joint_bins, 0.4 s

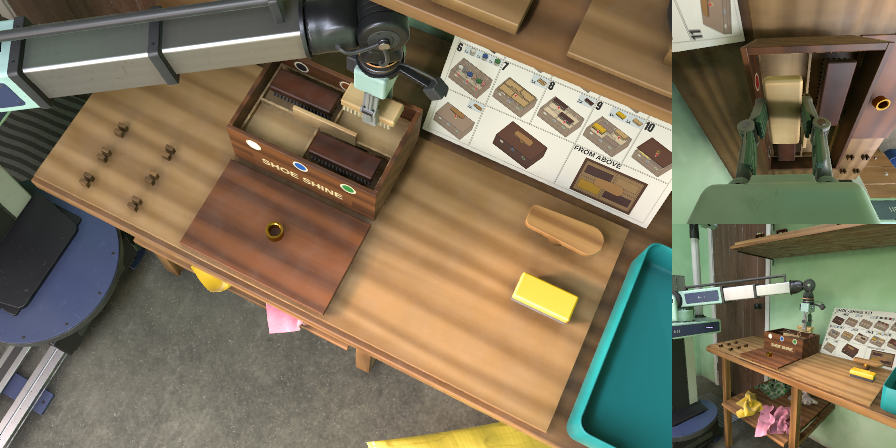R joints -30 98 172 171 0 -98 29, 740 398 160, 0 0 -100, 1 -100 0, 39. Torso joints 588. Base. Camera 988 -167 1236, -18 31 -93, 89 46 -2

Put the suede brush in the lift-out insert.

127 118 126 126 126 138 130 67 128 128 128 128
